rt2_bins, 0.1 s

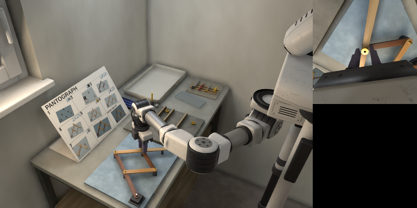R 692 166 63, 0 1 -100, -85 53 1, 28. Camera 227 890 928, 39 -71 -59, -87 -48 1

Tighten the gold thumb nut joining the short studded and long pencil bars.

0 128 128 128 128 128 169 209
